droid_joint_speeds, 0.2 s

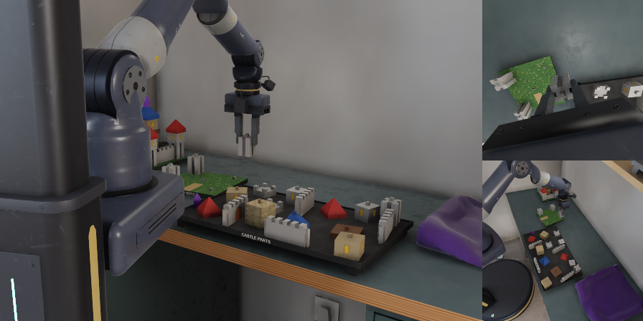R joints 11 62 56 0 62 4, 640 -110 871, 0 0 -100, -25 -97 0, 33. Torso joints 527. Base. Camera -829 -439 1202, 94 22 -25, 23 -97 1

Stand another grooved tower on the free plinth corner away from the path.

[-0.25, 0.39, -0.52, 0.00, 0.13, 0.25, 1.00, 0.000, 0.000, 0.000, 0.00]
